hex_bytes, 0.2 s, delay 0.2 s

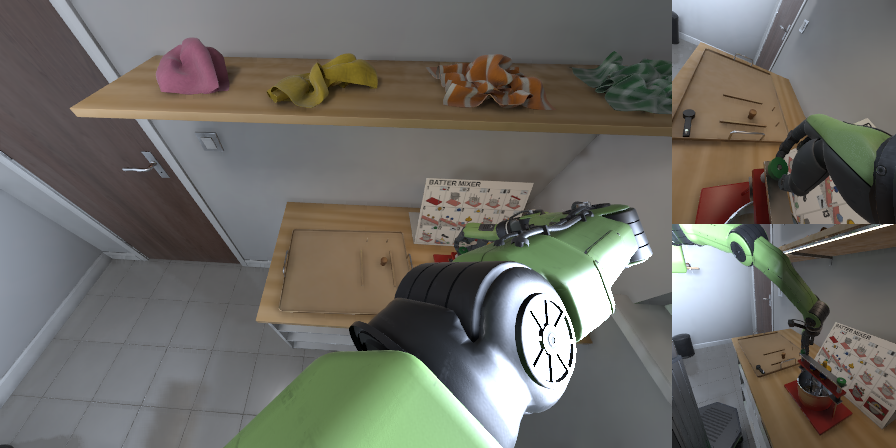R 450 681 410, 0 100 -1, -80 0 60, 7, tips 6 32 124, 24 64 125, 6 45 69, -10 41 61. Base. Head -41 53. Camera 875, 0 80 61, 100 0 0

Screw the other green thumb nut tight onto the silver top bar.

800800800800800800FE68188097FC800800800800800800800800800800800800800800
